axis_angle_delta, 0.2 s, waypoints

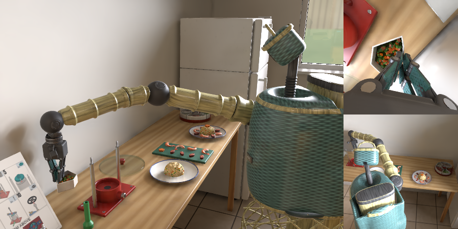R 1003 -11 93, 1 -1 -100, 99 -15 1, 5. Base. Camera 693 1181 717, -12 -94 -30, -99 13 0

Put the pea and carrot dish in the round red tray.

position: -1.2 -1.6 2.6; rotation: 0.02 0.05 1.00 9.0; gripper: 0.0
base: 0.0 0.0 0.0
